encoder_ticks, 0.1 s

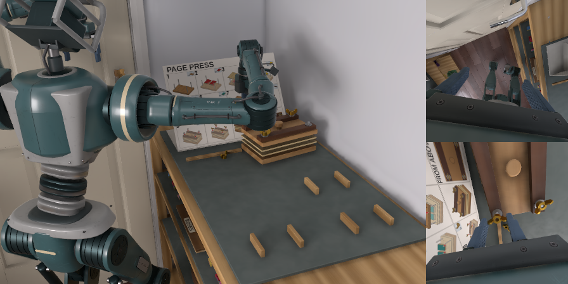R joints 71 80 -53 103 91 -107 70, 391 -443 147, 1 0 -100, -75 -66 0, 39. L joints 138 37 -107 100 -51 98 -120, 389 150 310, 0 0 -100, 0 -100 0, 110. Torso joints 370. Base. Camera -982 -743 708, 86 27 -43, 28 -96 -4
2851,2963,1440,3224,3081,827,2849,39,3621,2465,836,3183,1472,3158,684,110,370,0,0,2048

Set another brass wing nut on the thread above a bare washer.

2846,2960,1436,3227,3073,830,2846,32,3621,2465,836,3183,1472,3158,684,110,370,0,0,2048
